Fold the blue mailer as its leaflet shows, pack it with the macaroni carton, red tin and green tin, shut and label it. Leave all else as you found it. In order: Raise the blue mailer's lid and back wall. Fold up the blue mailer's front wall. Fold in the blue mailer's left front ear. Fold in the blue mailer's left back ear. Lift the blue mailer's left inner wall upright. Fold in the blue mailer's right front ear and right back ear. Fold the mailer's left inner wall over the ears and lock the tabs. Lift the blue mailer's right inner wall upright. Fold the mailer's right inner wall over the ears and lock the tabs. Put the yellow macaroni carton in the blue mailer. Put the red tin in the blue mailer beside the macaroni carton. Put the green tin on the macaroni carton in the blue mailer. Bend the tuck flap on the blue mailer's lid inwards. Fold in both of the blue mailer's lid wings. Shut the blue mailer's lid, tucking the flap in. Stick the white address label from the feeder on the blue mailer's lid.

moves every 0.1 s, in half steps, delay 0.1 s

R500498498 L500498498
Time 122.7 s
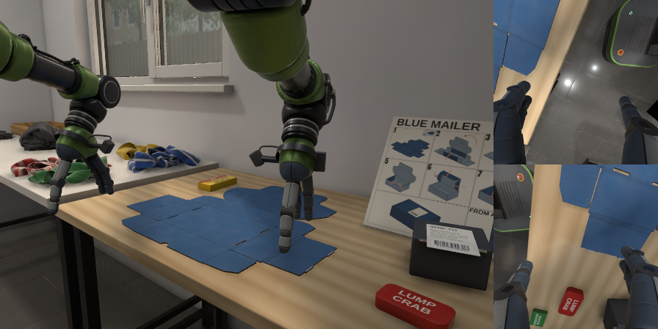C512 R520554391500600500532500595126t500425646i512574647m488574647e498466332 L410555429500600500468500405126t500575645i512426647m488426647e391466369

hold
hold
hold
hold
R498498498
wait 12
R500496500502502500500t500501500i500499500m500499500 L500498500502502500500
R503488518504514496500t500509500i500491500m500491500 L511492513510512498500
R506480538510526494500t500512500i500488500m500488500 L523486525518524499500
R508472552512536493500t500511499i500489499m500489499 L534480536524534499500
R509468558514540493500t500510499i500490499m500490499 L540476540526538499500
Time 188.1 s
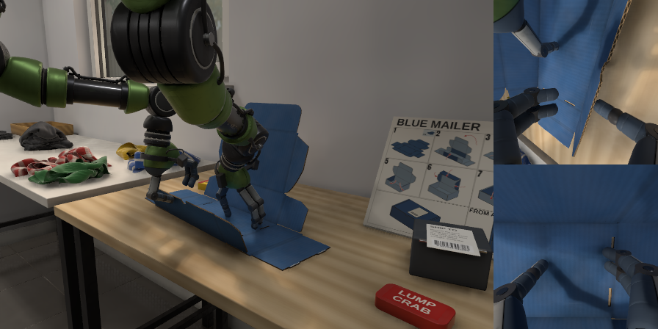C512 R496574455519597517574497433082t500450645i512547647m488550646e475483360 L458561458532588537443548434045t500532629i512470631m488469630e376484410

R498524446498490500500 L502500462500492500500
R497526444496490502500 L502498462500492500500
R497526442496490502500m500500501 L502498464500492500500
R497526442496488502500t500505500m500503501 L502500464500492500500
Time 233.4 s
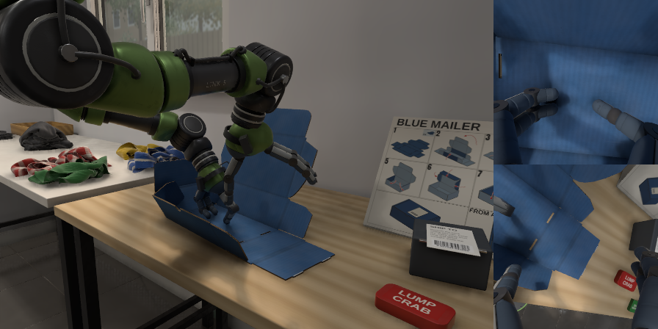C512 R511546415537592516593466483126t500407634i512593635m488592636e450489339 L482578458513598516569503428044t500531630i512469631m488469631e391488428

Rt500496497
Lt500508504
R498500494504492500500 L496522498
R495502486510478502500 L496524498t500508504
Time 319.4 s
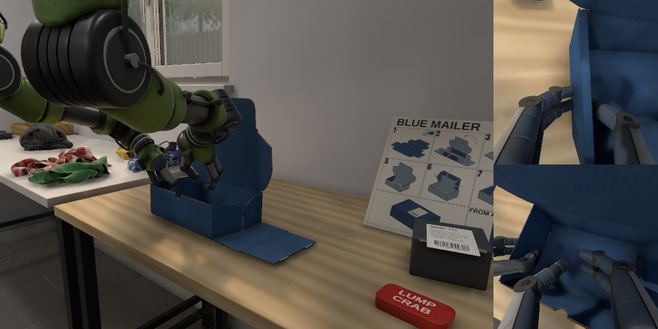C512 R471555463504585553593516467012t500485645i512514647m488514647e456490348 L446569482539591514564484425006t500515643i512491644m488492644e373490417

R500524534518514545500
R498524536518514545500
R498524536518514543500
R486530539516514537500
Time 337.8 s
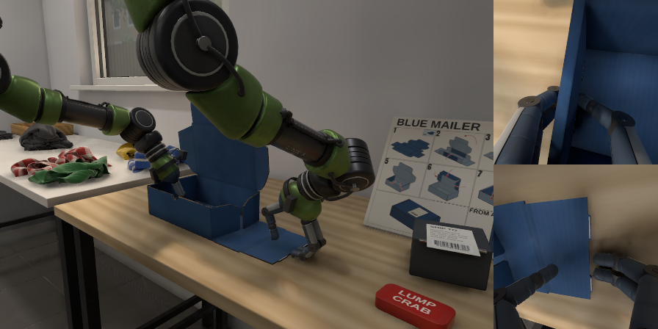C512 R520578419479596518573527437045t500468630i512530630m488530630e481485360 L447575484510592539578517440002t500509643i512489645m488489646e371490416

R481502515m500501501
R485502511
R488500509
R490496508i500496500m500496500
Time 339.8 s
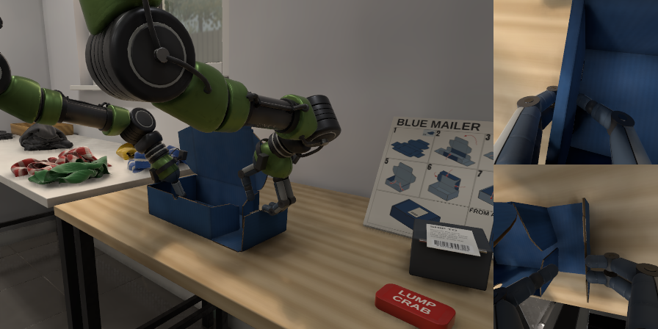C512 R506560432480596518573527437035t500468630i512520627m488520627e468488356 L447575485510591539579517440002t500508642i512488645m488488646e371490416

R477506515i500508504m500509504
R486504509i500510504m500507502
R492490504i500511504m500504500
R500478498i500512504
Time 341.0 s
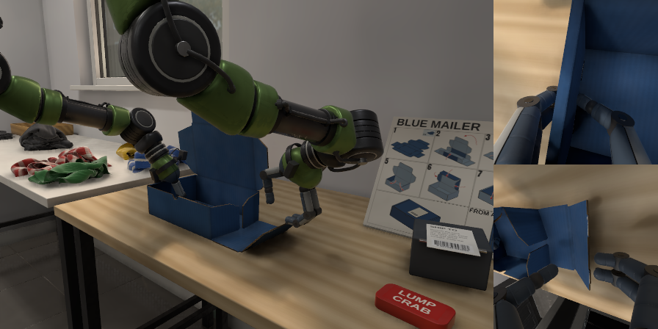C512 R517560422468591527569542441046t500468630i512532631m488531631e478486357 L447575485510591539578517440002t500508642i512488645m488488646e371490416

R483536513
hold
hold
hold
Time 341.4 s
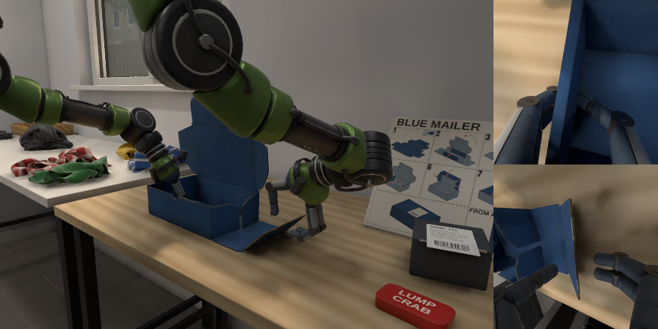C512 R518566420464588531567547443046t500468630i512531631m488531631e482485359 L447575485510591539578517440002t500508642i512488645m488488646e371490416

R500502500
hold
hold
hold
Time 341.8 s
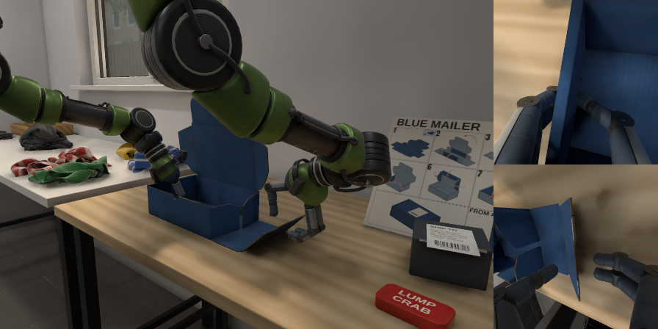C512 R518566420464588531567547443046t500468630i512531631m488531631e482485359 L447575485510591539578517440002t500508642i512488645m488488646e371490416

R494506508t500505500i500495500m500495500
R485514513
R481522517t500505500i500495500m500495500
R481522517t500505500i500495500m500495500
R485516513t500505500i500495500m500495500
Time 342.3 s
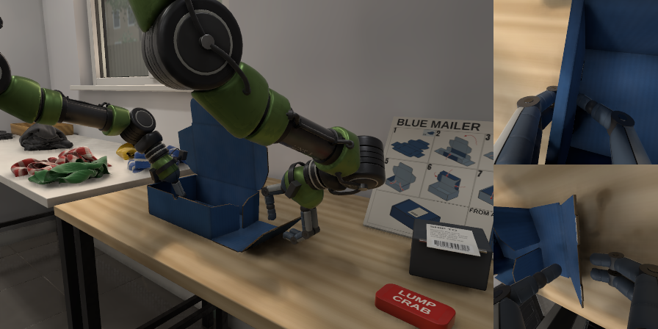C512 R517568422464588531567547443037t500473630i512527631m488526631e482485359 L447575485510591539578517440002t500508642i512488645m488488646e371490416

Rt500505500i500495500m500495500
Rt500505500i500495500m500495500
Rt500505500i500495500m500495500
R500500500t500505500i500495500m500495500
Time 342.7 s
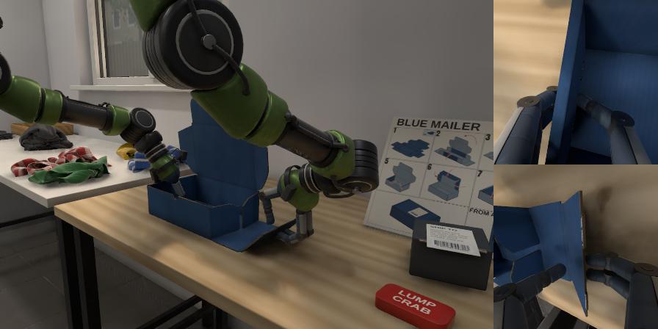C512 R515570424464588531567547443023t500480629i512520631m488520631e482485360 L447575485510591539578517440002t500508642i512488645m488488646e371490416

Rt500505500i500495500m500495500
Rt500505500i500495500m500495500
Rt500505500i500495500m500495500
Rt500505500i500495500m500495500
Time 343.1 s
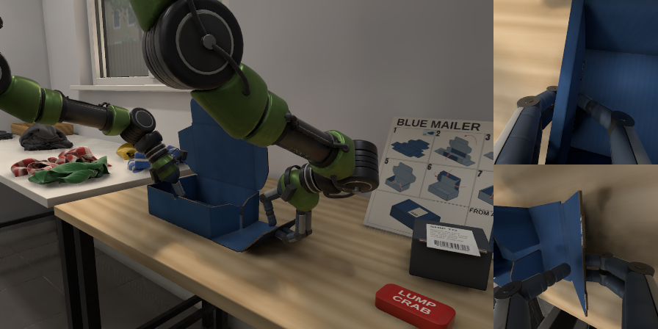C512 R515570424464588531567547443012t500486629i512514631m488514631e482485360 L447575485510591539578517440002t500508642i512488645m488488646e371490416

Rt500505500i500495500m500495500
Rt500505500i500495500m500495500
Rt500505500i500495500m500495500
Rt500501500i500499500m500499500
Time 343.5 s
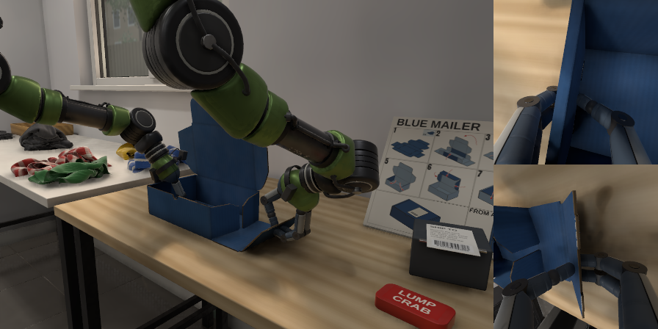C512 R515570424464588531567547443001t500491630i512509631m488509631e482485360 L447575485510591539578517440002t500508642i512488645m488488646e371490416

R494488508498500490500t500502498i500498498m500498498
R483470515499500476500t500505496i500496497m500496497
R475454523502502462500t500507495i500495497m500495497
R469448525502504456500t500506496
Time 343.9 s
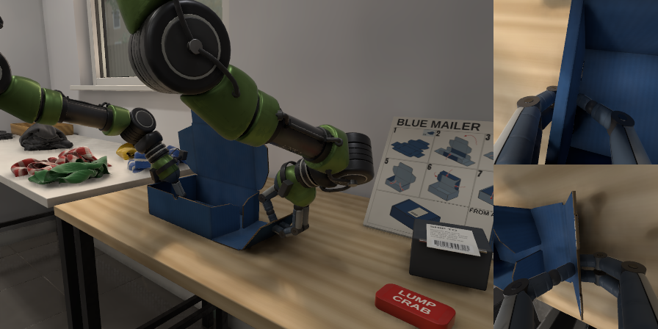C512 R514568425471591530570542442000t500492629i512509631m488508630e478486359 L447575485510591539578517440002t500507642i512488645m488488646e371490416

R467448525502506454500i500494497
R467452525502506456500
R465456526504506456500
R463458530504508456500
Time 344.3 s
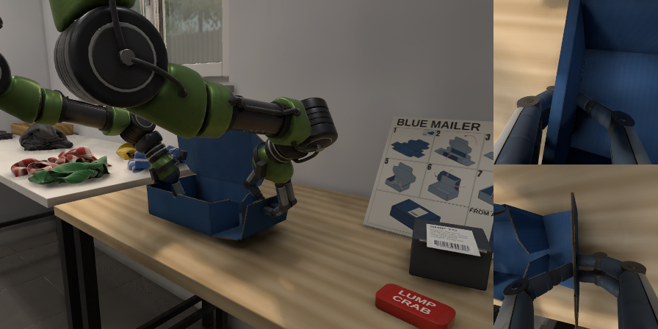C512 R510559429496595531577523440000t500492629i512509631m488508629e462489350 L447575485510591539579517440002t500507642i512488645m488488646e371490416

R456460534500510458500
R452460540496512462500
R446462546492512466500
R444466552491512470500
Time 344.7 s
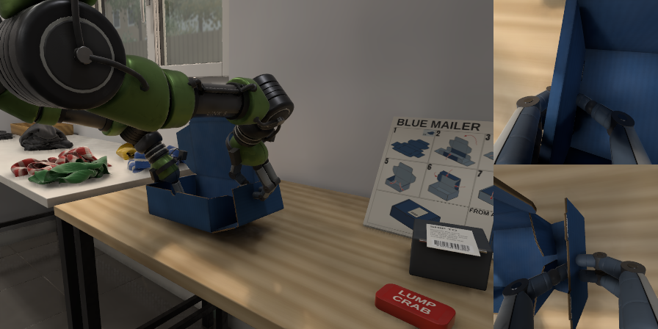C512 R503553434521593530577503436002t500491630i512508631m488510630e452490341 L447575485510591539579517440002t500507642i512487645m488488646e371490416

R442474553493510472500
R439482555497510476500t500509494i500496497m500493499
R435492557499508482500
R435498557499506486500
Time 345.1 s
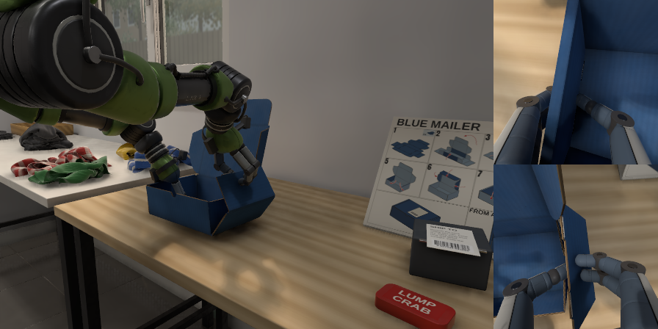C512 R495548442537590524572488432003t500490631i512508630m488513630e452490338 L447575485510591539579517440002t500507642i512487646m488487646e371490416

R448500546
R469502529
Rt500509493i500498500
hold
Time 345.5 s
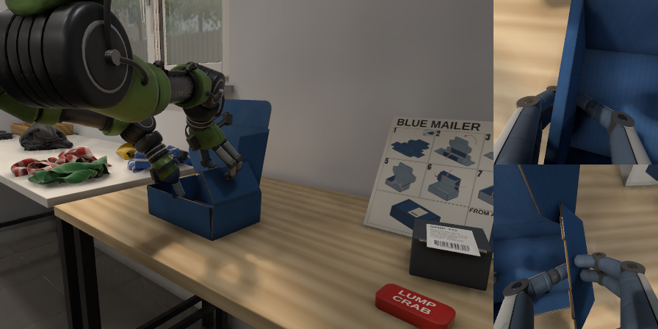C512 R488547448542588522570484430002t500491631i512507629m488513630e454490340 L447575485510591539578517440002t500507642i512488645m488488646e371490416

hold
R512506491504498506500m500492499
R525506479508496510500t500504497i500499500m500496500
R537506468511492515500t500499500i500501500m500500501
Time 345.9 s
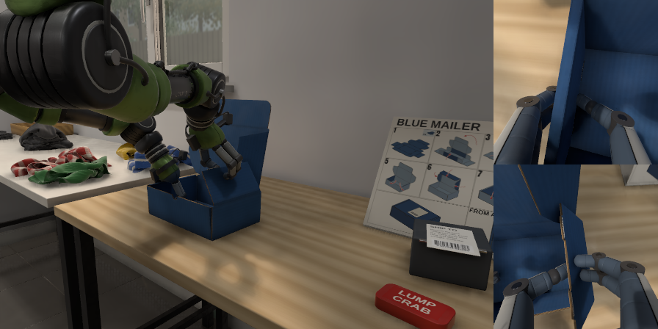C512 R488547448541588523571485431002t500491631i512507629m488512630e454490340 L447575485510591539578517440002t500507642i512488645m488488646e371490416

R542508464513492515500t500498500i500502500m500502500
R544510464513490515500t500497500i500503500m500504500
R544506464513492515500t500496500i500504500m500505500
R540492466509492512500t500490499i500510500m500509500
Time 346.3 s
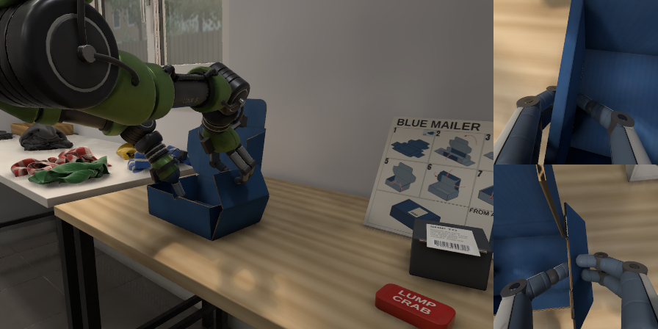C512 R495548442532589531575496434007t500488631i512510630m488515631e451489337 L447575485510591539578517440002t500507642i512488645m488488646e371490416

R535474470506494510500t500483499i500519501m500516500
R529450477500496508500t500481500i500521502m500518506
R523438483i500515502m500512503
R514450491496500504500m500504500
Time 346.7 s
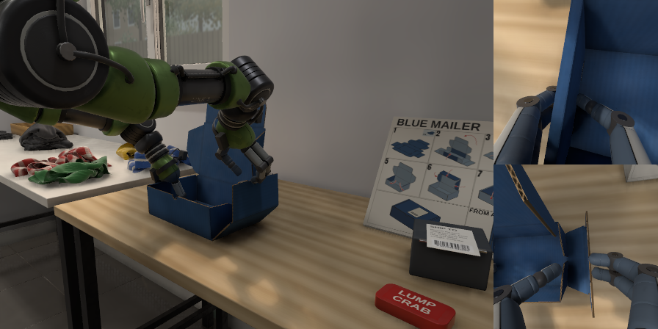C512 R500543437526590535577503436043t500470631i512529631m488532634e449489336 L447575485510591539578517440002t500507642i512488645m488488646e371490416

hold
hold
Rm500500499
hold
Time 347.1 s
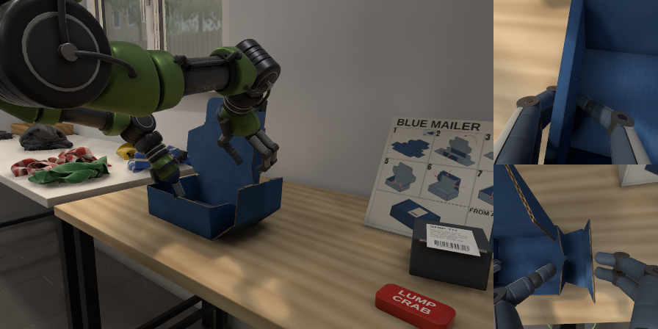C512 R502538436524591534577503436050t500466631i512533632m488533632e449489337 L447575485510591539578517440002t500507642i512488645m488488646e371490416

hold
Rt500498502i500502502m500502502
Rt500489509i500510509m500511509
Rt500474514i500525514m500525514
Rt500466512i500532512m500532512
Rt500473506i500528506m500528506
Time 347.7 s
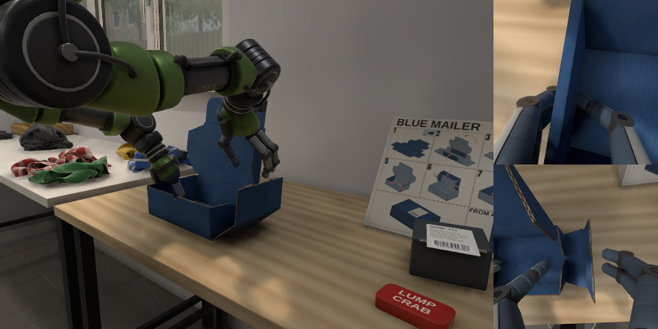C512 R502538436525591534577503436087t500447643i512551644m488551644e450489337 L447575485510591539578517440002t500507642i512488645m488488646e371490416

Ri500515501
Rt500494499i500507499m500507499
hold
hold
R511498488502500500500t500508500i500492500m500492500
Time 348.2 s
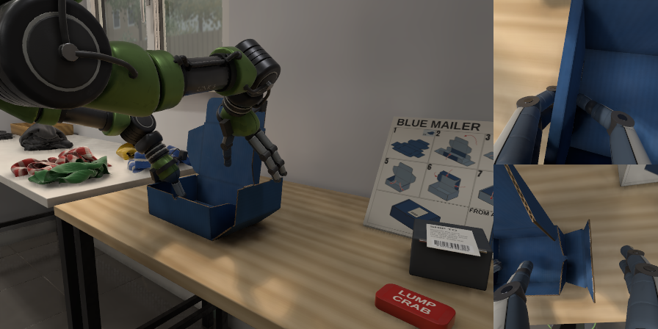C512 R502538436525591534577503436126t500425645i512574647m488574647e450489337 L447575485510591539578517440002t500507642i512488645m488488646e371490416

R521498477504500502500t500512500i500488500m500488500
R530500467504498502500t500511500i500488500m500488500
R530500465504498502500t500511500i500489500m500489500
R530500463504498502500t500511500i500489500m500489500
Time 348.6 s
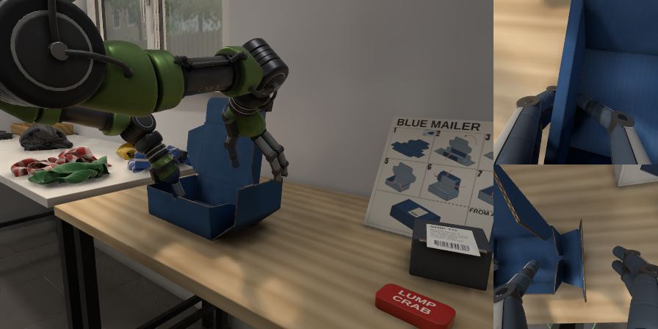C512 R505538432523590536577505437107t500437646i512561647m488561647e448489337 L447575485510591539578517440002t500507642i512488645m488488646e371490416

R530500463504498502500t500511500i500489500m500489500
R532500463504498502500t500511500i500489500m500489500
R532500463504498502500t500511500i500489500m500489500
R532502465t500511500i500488500m500489500
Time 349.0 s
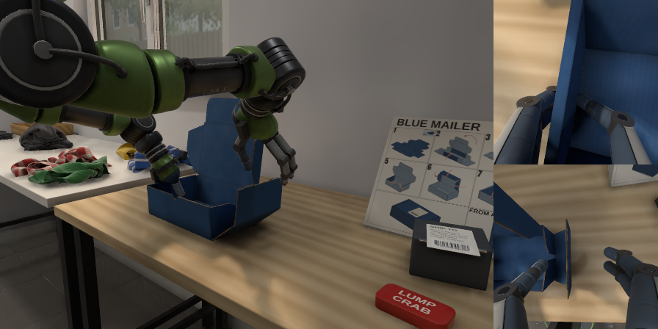C512 R510538426522590538578508438080t500451646i512548647m488548647e447489337 L447575485510591539578517440002t500507642i512488645m488488646e371490416

R530504465504500500500t500502500i500498500m500498500
R530506465504500500500t500515498i500488499m500488499
R528508467t500501500i500499500m500499500
R523512471502498500500t500516497i500487498m500487498
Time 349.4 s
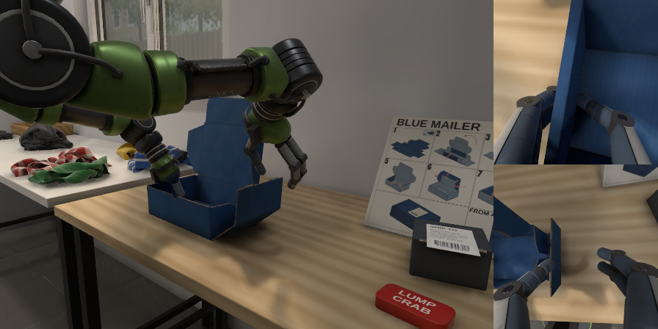C512 R515538420521589541578510438057t500463645i512537647m488538647e446489338 L447575485510591539578517440002t500507642i512488645m488488646e371490416

R519518477t500498500i500501500m500501500
R511526486500500500500m500501500
R502532494498502498500
R496536502498504496500
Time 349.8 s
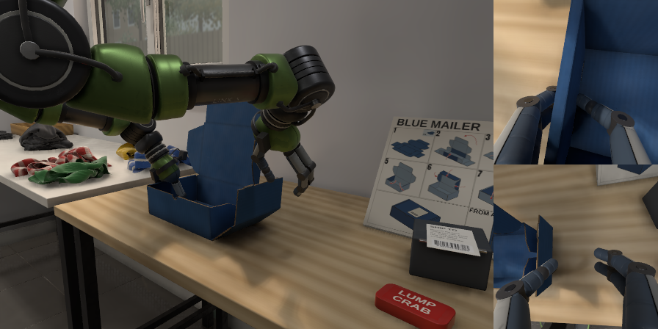C512 R518541416521589542579510439053t500465645i512535646m488535646e446489339 L447575485510591539578517440002t500507642i512488645m488488646e371490416

R494538504496504496500
R492538506496502496500
R492538506496502496500
R492538508496502496500
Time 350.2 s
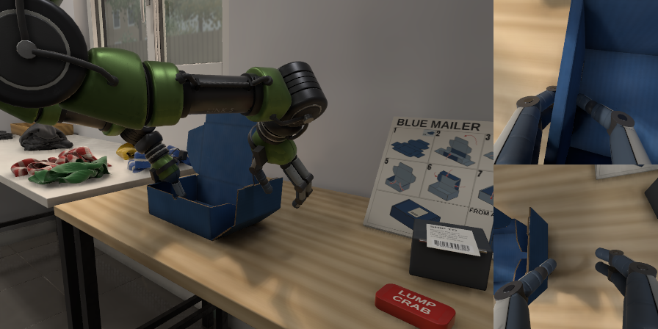C512 R517548417523589539578507437057t500462645i512537646m488537646e445489339 L447575485510591539578517440002t500507642i512488645m488488646e371490416

R488536509
R477528521502498504500
R464518534510492510500
R458510544517488519500
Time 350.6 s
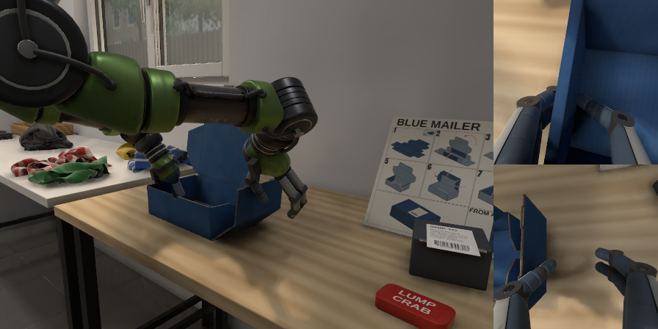C512 R515553419524589539578507437057t500462645i512537646m488537646e445489338 L447575485510591539578517440002t500507642i512488645m488488646e371490416

R458508546521484523500
R462506542523482527500
R468506541525480529500
R470508537527480529500
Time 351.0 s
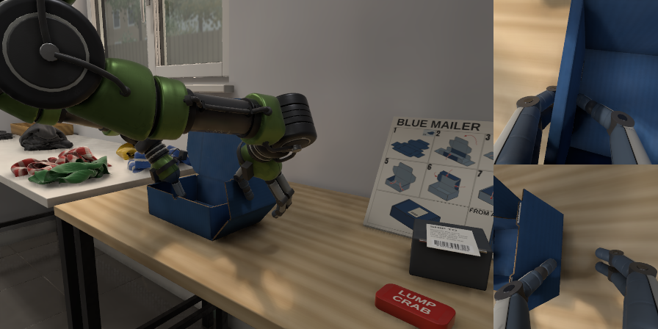C512 R508554426508586551581524446057t500462645i512537646m488537646e448489340 L447575485510591539578517440002t500507642i512488645m488488646e371490416

R472510537527480529500t500499501
R468514537525482527500
R464514538521484523500t500497501
R458514542
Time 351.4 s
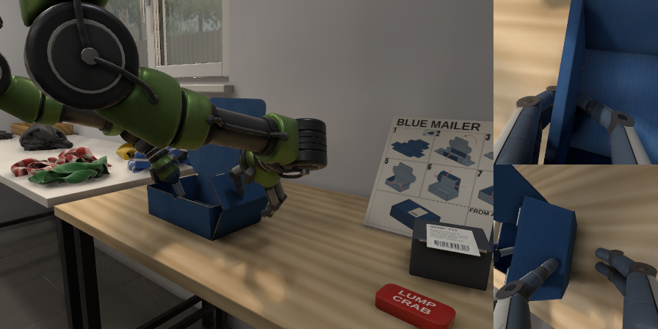C512 R503555432488577563580545460055t500465645i512537646m488537646e455490345 L447575485510591539578517440002t500507642i512487645m488488646e371490416

R450516546502496504500t500495501
R446516546492504494500t500495501
R444514544485510485500
R444510540481514479500
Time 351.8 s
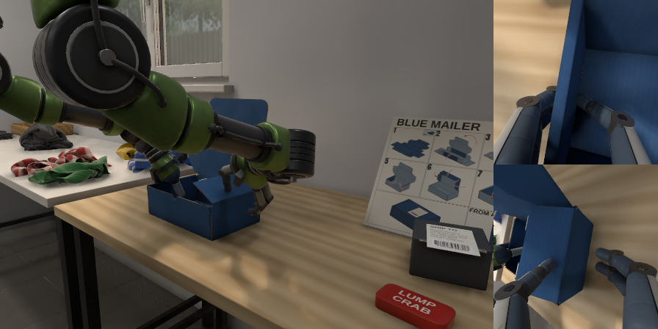C512 R496557438484574565579549464059t500461646i512537646m488537646e457490347 L447575485510591539578517440002t500507642i512488645m488488646e371490416

R450508536479516475500
R465504524485512481500t500501500
R481502513
hold
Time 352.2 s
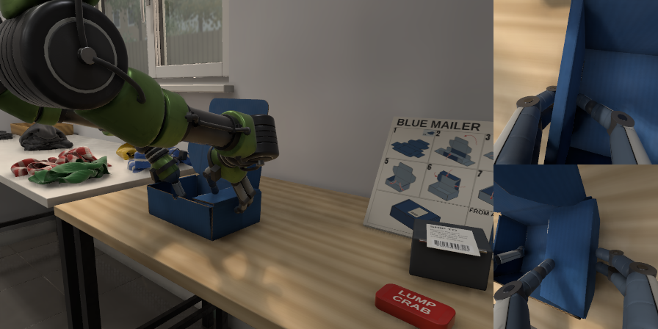C512 R488558444499582557581534452060t500460646i512537646m488537646e452490341 L447575485510591539578517440002t500507642i512488645m488488646e371490416

Rt500501499i500499500m500499500
Rt500505499i500495500m500496500
Rt500509498i500492499m500493499
Rt500511498i500491499m500491499
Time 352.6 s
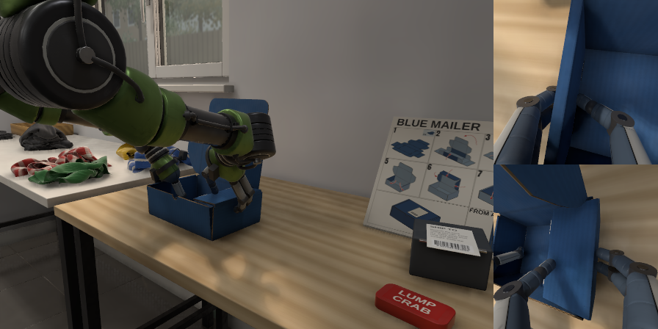C512 R488558444500583556581533452057t500462645i512537647m488536646e452490341 L447575485510591539578517440002t500507642i512488645m488488646e371490416

Rt500508499
R494508504494504496500i500493500
R486520507487510485500t500502501m500495500
R482534509481514479500t500500501i500496500m500496500
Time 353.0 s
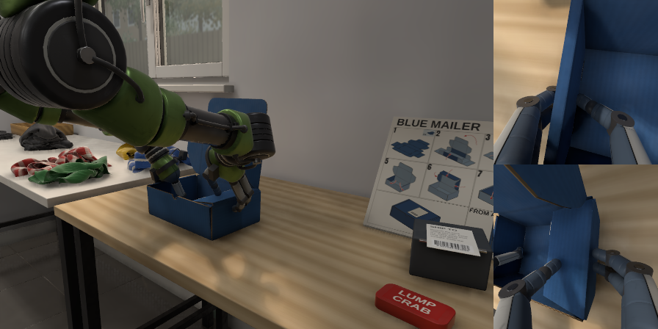C512 R488559445500583556581533451045t500470644i512532646m488532646e452490341 L447575485510591539578517440002t500507642i512488645m488488646e371490416

R484546505483514481500t500499501i500497500m500497500
R488548503489510487500t500498500i500497500m500497500
R494536502t500498500i500497500
R496520504t500498500
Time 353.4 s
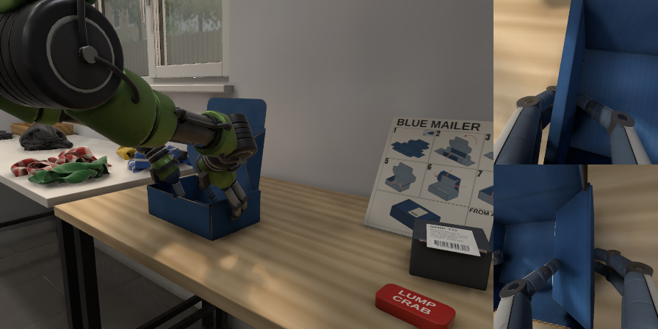C512 R486565445514587547580519442047t500469645i512533647m488533646e452490339 L447575485510591539578517440002t500507642i512487645m488488646e371490416

Rm500497500
Ri500497500
hold
Rt500501500i500496500m500495500
R498504502t500510498i500489498m500488498
R498506500t500512498i500487498m500487498
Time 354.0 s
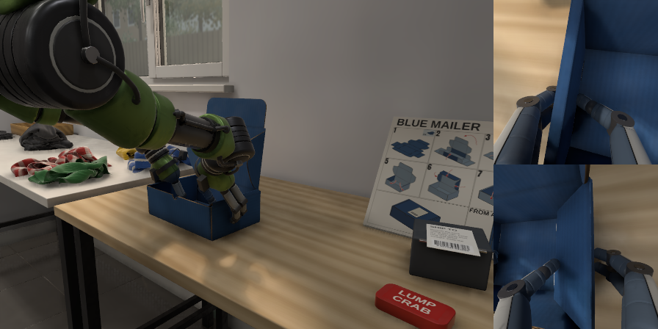C512 R486566445515587547579518442048t500468645i512534647m488534647e452490339 L447575485510591539578517440002t500507642i512488645m488488646e371490416

R498506498500500500500i500487498m500486498
R498506498t500507498i500486497m500486497
R496506498498502500500i500486497m500486497
R496506498t500505498
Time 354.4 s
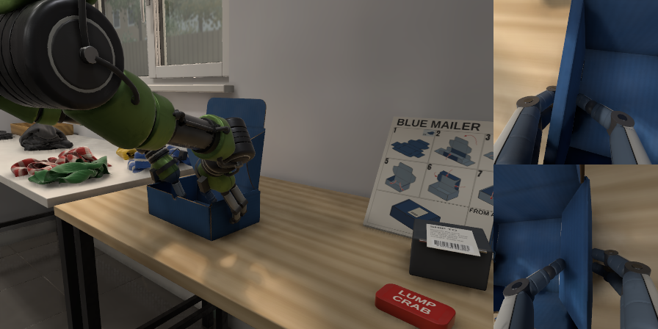C512 R486567444515587547579517442036t500477643i512530646m488529646e452490339 L447575485510591539578517440002t500507642i512487645m488487646e371490416

Rt500505499m500488498
R498504498t500509498i500485497m500485497
R498506498t500510498i500484497m500484497
R498506498500500500500t500510497i500483496m500483496
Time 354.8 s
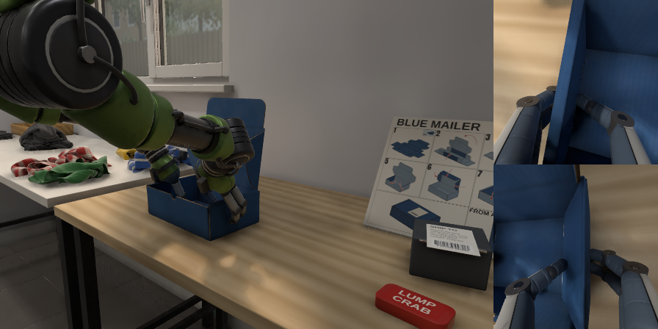C512 R487567443516587546579517441027t500481642i512525645m488525645e452490338 L447575485510591539578517440002t500507642i512487645m488487646e371490416

R496506498t500509497i500484496m500483496
Ri500484496
R494506498t500510497
R496506498498500502500t500510496m500485495
